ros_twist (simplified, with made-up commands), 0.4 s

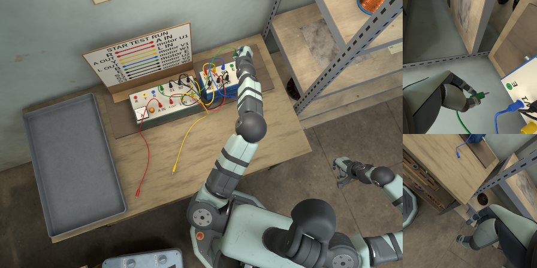R 383 -258 971, -28 -16 -94, 81 49 -33, 17, tips 13 18 104, 13 60 105, 5 36 63, -8 34 56. L 709 276 1070, 28 62 -73, -91 42 1, 2, tips 11 -27 105, 14 -45 106, 6 -38 53, -9 -36 47. Base. Camera 66 218 2268, 23 8 -97, 31 -95 0

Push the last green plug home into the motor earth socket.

right_twist: {linear: {x: 0.000, y: 0.000, z: 0.000}, angular: {x: 0.00, y: 0.00, z: 0.00}}
right_gripper: {position: 0.017}
right_thumb: {thumb_x: 0.000, thumb_y: 0.000, thumb_z: 0.000}
right_index: {index_x: 0.000, index_y: 0.000, index_z: 0.000}
right_middle: {middle_x: 0.000, middle_y: 0.000, middle_z: 0.000}
right_ring: {ring_x: 0.000, ring_y: 0.000, ring_z: 0.000}
left_twist: {linear: {x: 0.000, y: 0.004, z: -0.087}, angular: {x: 0.07, y: -0.06, z: 0.03}}
left_gripper: {position: 0.000}
left_thumb: {thumb_x: -0.002, thumb_y: 0.023, thumb_z: 0.011}
left_index: {index_x: -0.003, index_y: -0.020, index_z: 0.010}
left_middle: {middle_x: 0.000, middle_y: 0.000, middle_z: 0.000}
left_ring: {ring_x: 0.000, ring_y: 0.000, ring_z: 0.000}
cmd_vel: {linear: {x: 0.000, y: 0.000}, angular: {z: 0.000}}
